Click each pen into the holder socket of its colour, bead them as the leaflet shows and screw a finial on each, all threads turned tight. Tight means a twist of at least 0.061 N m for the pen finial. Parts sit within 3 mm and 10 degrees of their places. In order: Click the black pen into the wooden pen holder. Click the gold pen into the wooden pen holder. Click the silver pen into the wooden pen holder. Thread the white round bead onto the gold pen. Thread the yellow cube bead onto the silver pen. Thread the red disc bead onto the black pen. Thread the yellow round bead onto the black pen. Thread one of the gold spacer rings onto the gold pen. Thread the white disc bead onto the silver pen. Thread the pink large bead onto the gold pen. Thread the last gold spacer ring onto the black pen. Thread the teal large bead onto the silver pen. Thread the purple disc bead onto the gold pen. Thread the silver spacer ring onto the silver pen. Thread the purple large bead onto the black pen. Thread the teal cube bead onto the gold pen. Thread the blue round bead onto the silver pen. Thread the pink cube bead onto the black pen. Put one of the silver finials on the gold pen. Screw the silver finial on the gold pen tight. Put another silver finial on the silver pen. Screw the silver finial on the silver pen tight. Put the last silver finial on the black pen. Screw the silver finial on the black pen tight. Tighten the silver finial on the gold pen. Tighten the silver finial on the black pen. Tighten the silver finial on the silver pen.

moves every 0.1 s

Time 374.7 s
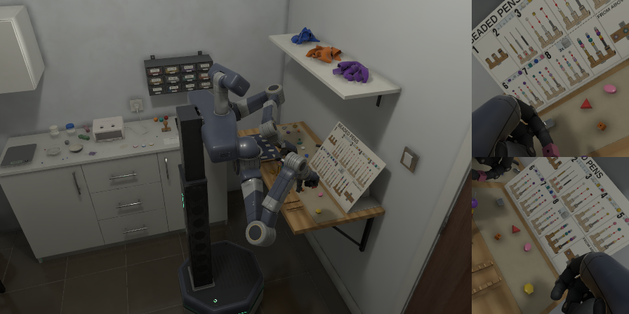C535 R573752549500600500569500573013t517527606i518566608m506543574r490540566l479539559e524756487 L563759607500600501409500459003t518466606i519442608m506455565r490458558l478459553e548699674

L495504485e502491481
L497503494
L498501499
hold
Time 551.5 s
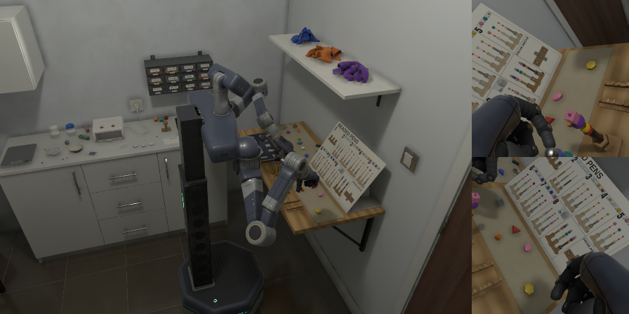C535 R573752549500600500569500573013t517527606i518566608m506543574r490540566l479539559e524756487 L559764616500600500408500539000t514464606i522443609m507456573r490459565l478461559e529702705

Lt498494498
hold
Lt497500500i502500499
Lt496502500i503498500
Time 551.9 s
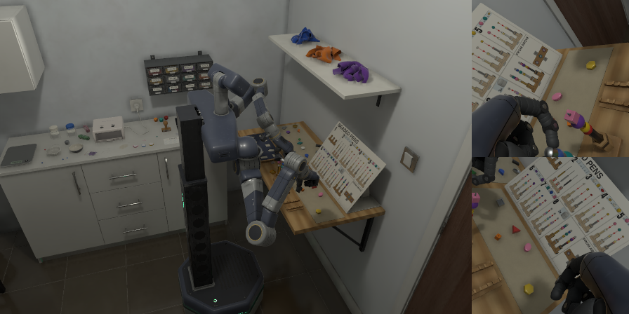C535 R573752549500600500569500573013t517527606i518566608m506543574r490540566l479539559e524756487 L559764616500600500408500539000t510462605i526444608m507456573r490459565l478461559e529702705

Lt497503500i503497500
Lt501503500i499496500
Lt506503500i494495500
Lt510503500i491496500
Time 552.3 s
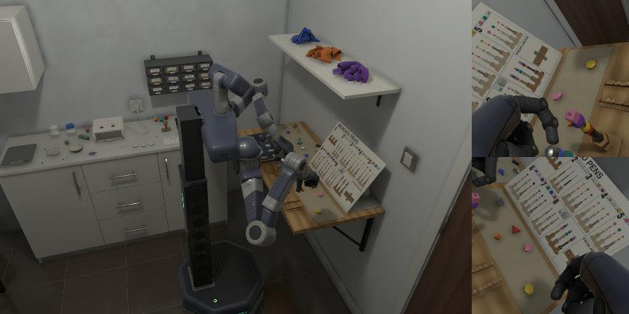C535 R573752549500600500569500573013t517527606i518566608m506543574r490540566l479539559e524756487 L559764616500600500408500539003t510466605i526440608m507456573r490459565l478461559e529702705

Lt509502500i492498500
Lt506500500i496502500
Lt502497499i499506499
Lt500494499i501508499
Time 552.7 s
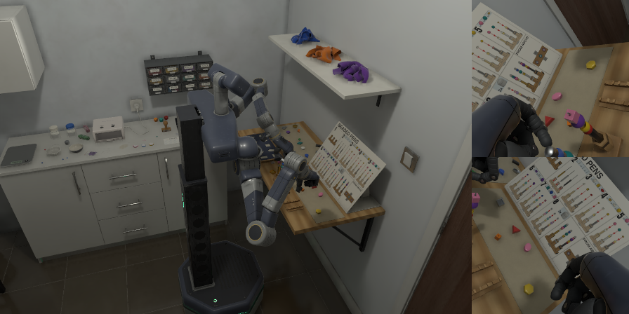C535 R573752549500600500569500573013t517527606i518566608m506543574r490540566l479539559e524756487 L559764616500600500408500539004t519467605i518440608m507456573r490459565l478461559e529702705

Lt499494499i501507498
hold
Lt498496499
Lt497496498i502505498
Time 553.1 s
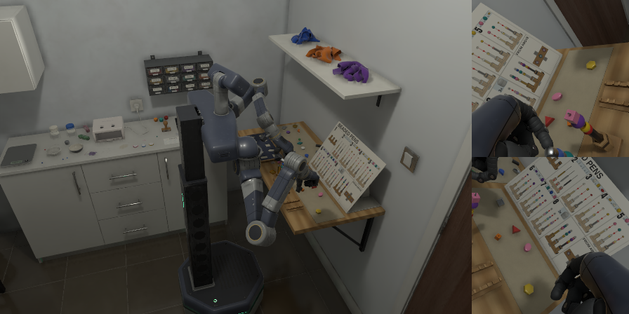C535 R573752549500600500569500573013t517527606i518566608m506543574r490540566l479539559e524756487 L559764616500600500408500539001t518465606i518442608m507456573r490459565l478461559e529702705

Lt497495498i503506498
Lt497495498
Lt497494498i502506497
Li502506497
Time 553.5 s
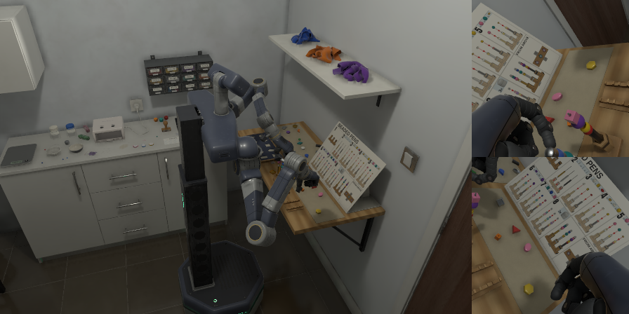C535 R573752549500600500569500573013t517527606i518566608m506543574r490540566l479539559e524756487 L559764616500600500408500539000t513464606i522443609m507456573r490459565l478461559e529702705

Lt498494498i501507497
Lt497499500i502502499
Lt496502500i503499500
Lt496503500i503497500
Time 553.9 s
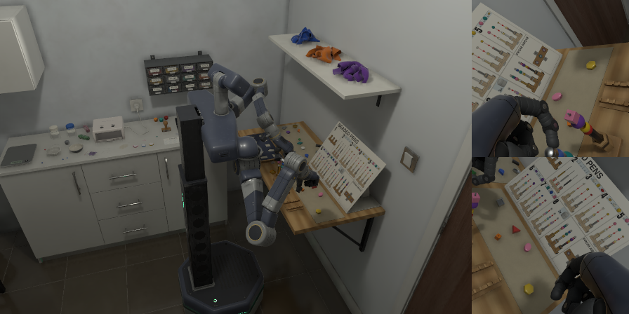C535 R573752549500600500569500573013t517527606i518566608m506543574r490540566l479539559e524756487 L559764616500600500408500539000t509463606i526444608m507456573r490459565l478461559e529702705

Lt499503500i501496500
Lt505503500i497496500
Lt509503500i492496500
Lt510502500i491497500
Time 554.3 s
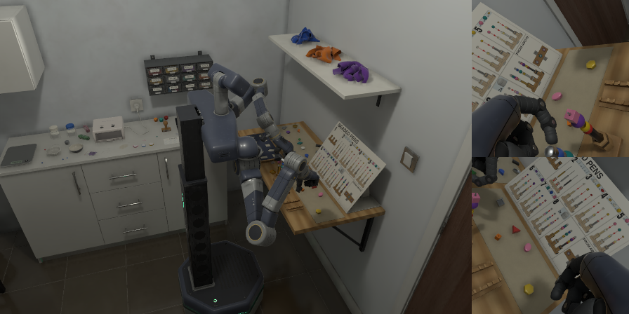C535 R573752549500600500569500573013t517527606i518566608m506543574r490540566l479539559e524756487 L559764616500600500408500539004t512467606i524439608m507456573r490459565l478461559e529702705

Lt507500500i494500500
Lt503497499i498504499
Lt501495499i501508499
Lt500494498i501508498
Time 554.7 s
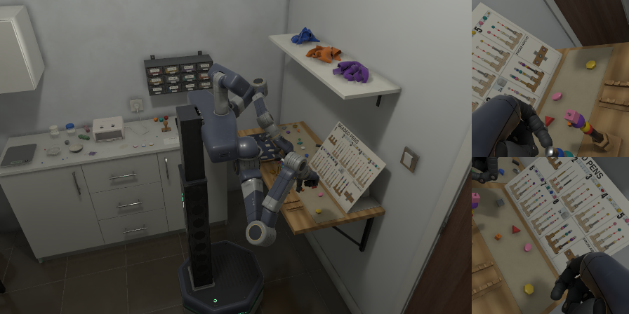C535 R573752549500600500569500573013t517527606i518566608m506543574r490540566l479539559e524756487 L559764616500600500408500539002t519466605i519441608m507456573r490459565l478461559e529702705

Lt499495499
Lt498496499
Li502505498
Lt497495498
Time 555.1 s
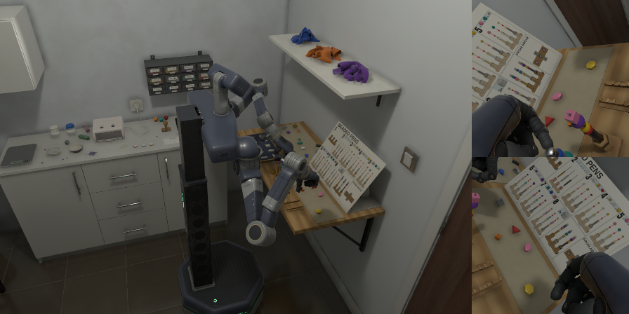C535 R573752549500600500569500573013t517527606i518566608m506543574r490540566l479539559e524756487 L559764616500600500408500539001t517465606i519442608m507456573r490459565l478461559e529702705

Lt497495498i503506498
Lt497494498i503506497
Lt497494498
Li501507497
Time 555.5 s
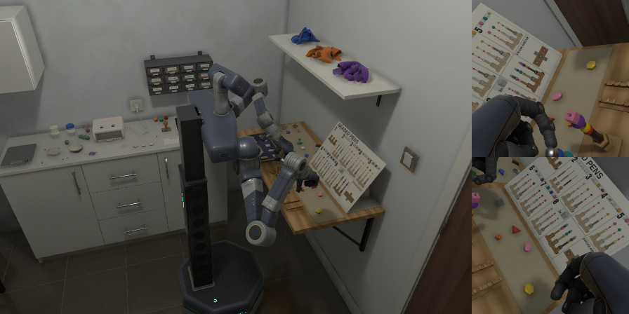C535 R573752549500600500569500573013t517527606i518566608m506543574r490540566l479539559e524756487 L559764616500600500408500539000t513464606i524443608m507456573r490459565l478461559e529702705

Lt499494498
Lt497501500i502500499
Lt496502500i503498500
Lt497503500i502497500
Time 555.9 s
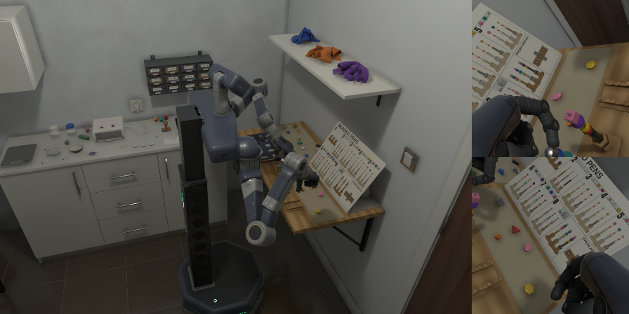C535 R573752549500600500569500573013t517527606i518566608m506543574r490540566l479539559e524756487 L559764616500600500408500539000t509463605i527444608m507456573r490459565l478461559e529702705

Lt502503500i499496500
Lt508503500i494495500
Lt511503500i491496500
Lt508501500i492499500
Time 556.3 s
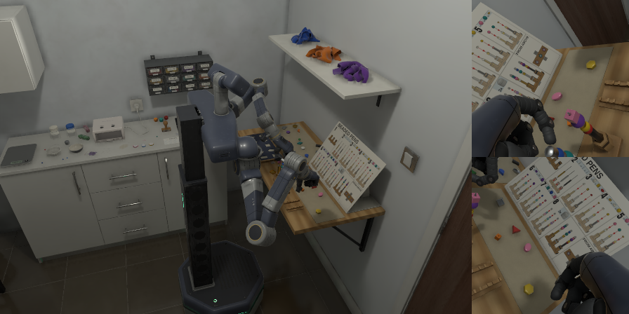C535 R573752549500600500569500573013t517527606i518566608m506543574r490540566l479539559e524756487 L559764616500600500408500539005t515467605i522438608m507456573r490459565l478461559e529702705

Lt504499499i496503499
Lt501496499i499506499
Lt500494499i501508499
Lt499495499
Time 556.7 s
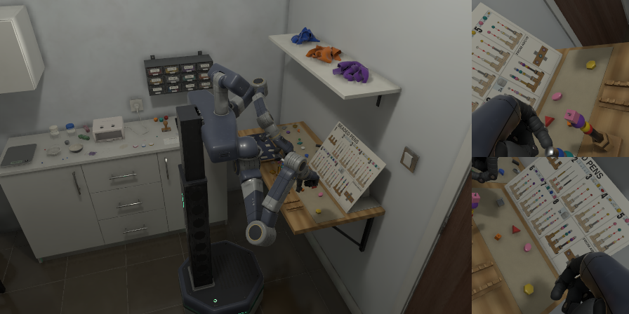C535 R573752549500600500569500573013t517527606i518566608m506543574r490540566l479539559e524756487 L559764616500600500408500539001t518465605i518442608m507456573r490459565l478461559e529702705

Li501505498
Lt498496499
Lt497496498i502505497
Lt497495498i503506497
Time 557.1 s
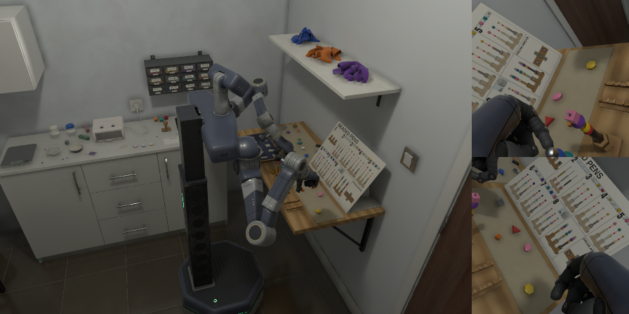C535 R573752549500600500569500573013t517527606i518566608m506543574r490540566l479539559e524756487 L559764616500600500408500539001t516465606i519442608m507456573r490459565l478461559e529702705

Lt497494498i504506497
Lt497494499i503506498
Li501506498
Lt499494499i500506498
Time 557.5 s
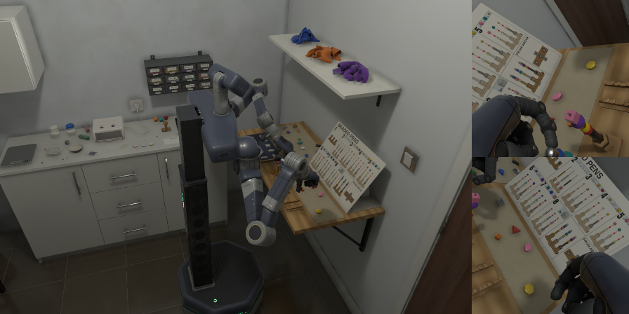C535 R573752549500600500569500573013t517527606i518566608m506543574r490540566l479539559e524756487 L559764616500600500408500539000t511463606i524444609m507456573r490459565l478461559e529702705

Lt498500500i502501500
Lt496502500i504499500
Li503497500
Lt500503500i500496500
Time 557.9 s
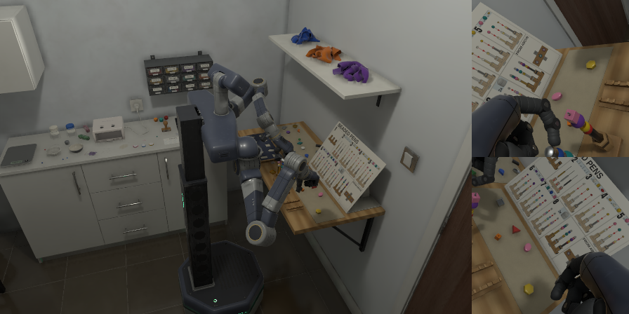C535 R573752549500600500569500573013t517527606i518566608m506543574r490540566l479539559e524756487 L559764616500600500408500539000t508464606i528442609m507456573r490459565l478461559e529702705

Lt505503499i495495499
Lt509503499i491496499
Lt510503500i492497500
Lt506500500i495501500
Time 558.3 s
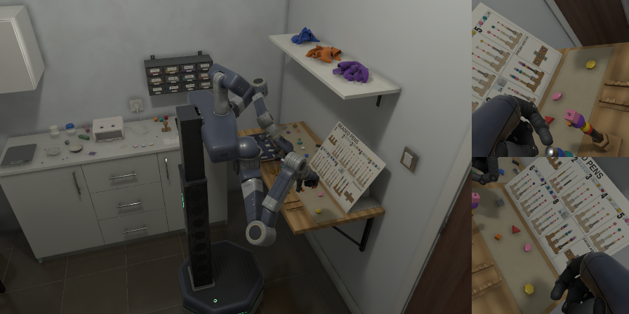C535 R573752549500600500569500573013t517527606i518566608m506543574r490540566l479539559e524756487 L559764616500600500408500539006t517468605i519438608m507456573r490459565l478461559e529702705

Lt503497500i499505500
Lt500494499i500508498
Lt499494499i501508498
hold
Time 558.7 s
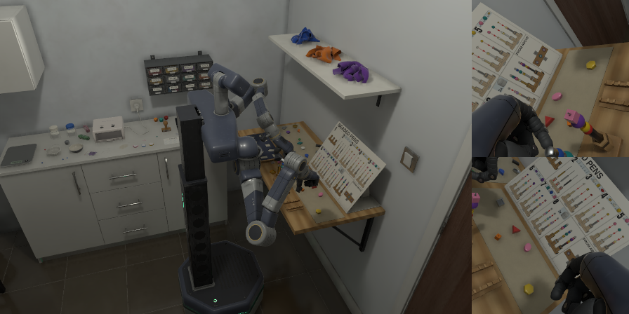C535 R573752549500600500569500573013t517527606i518566608m506543574r490540566l479539559e524756487 L559764616500600500408500539001t518465606i518442608m507456573r490459565l478461559e529702705

Lt498496498
Lt498496498i502505498
Lt497495498i503505498
Li503506498
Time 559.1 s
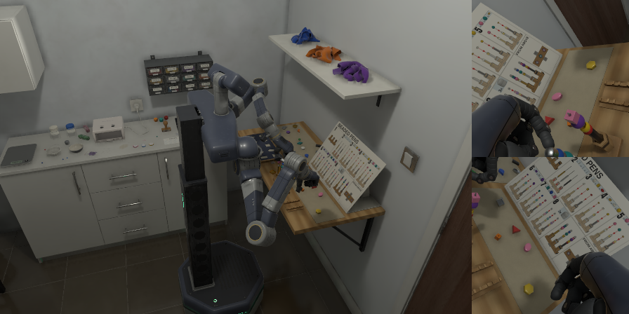C535 R573752549500600500569500573013t517527606i518566608m506543574r490540566l479539559e524756487 L559764616500600500408500539000t515464606i521443608m507456573r490459565l478461559e529702705

Lt497494499i503506498
hold
Lt498494498i501506497
Lt497499499i502502499
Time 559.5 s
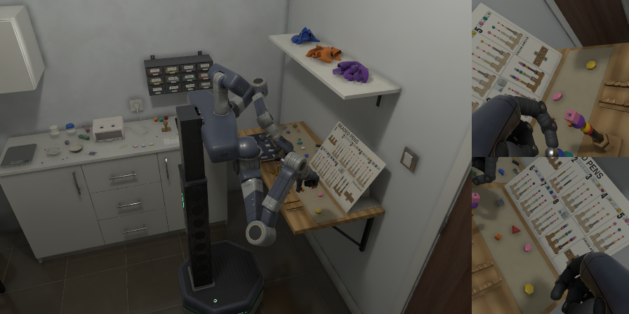C535 R573752549500600500569500573013t517527606i518566608m506543574r490540566l479539559e524756487 L559764616500600500408500539000t511463606i525444609m507456573r490459565l478461559e529702705

Lt496501499i503500499
Lt496502500i504498500
Lt498503500i501497500
Lt503503500i497495500
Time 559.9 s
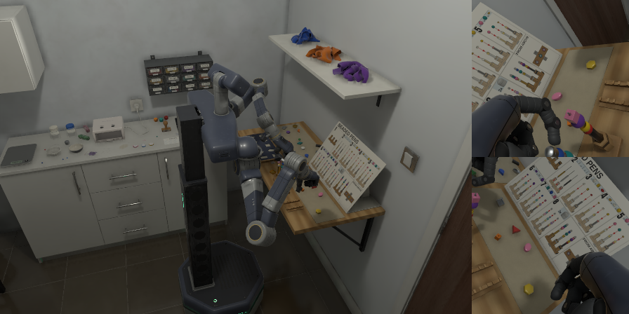C535 R573752549500600500569500573013t517527606i518566608m506543574r490540566l479539559e524756487 L559764616500600500408500539001t508465605i528442608m507456573r490459565l478461559e529702705

Lt508503500i492495500
Lt511503500i491496500
Lt508501500i493500500
Lt504498499i497504499
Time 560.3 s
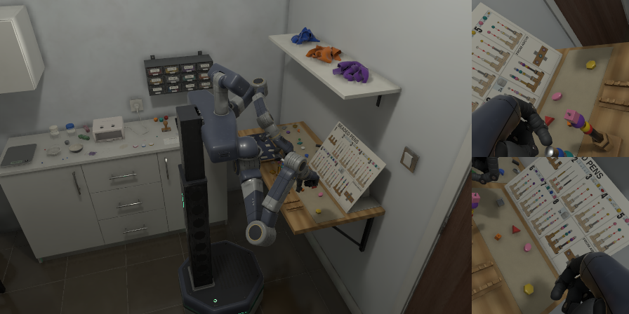C535 R573752549500600500569500573013t517527606i518566608m506543574r490540566l479539559e524756487 L559764616500600500408500539006t519468605i518438608m507456573r490459565l478461559e529702705

Lt501495499i500507499
Lt500494499i501508498
Lt499495499
Lt498496499i501505498
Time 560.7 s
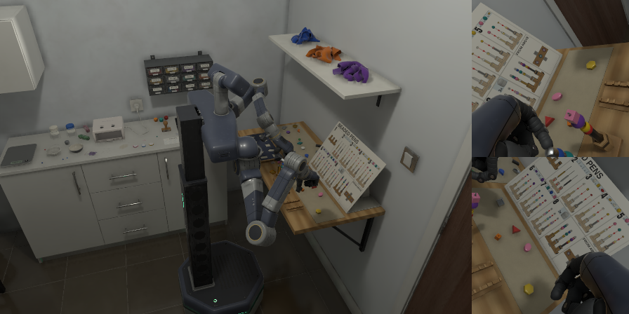C535 R573752549500600500569500573013t517527606i518566608m506543574r490540566l479539559e524756487 L559764616500600500408500539001t518465605i518442608m507456573r490459565l478461559e529702705

Lt498496499i502505498
Lt497496499
Lt497495498i503506498
Lt497495498i503506498
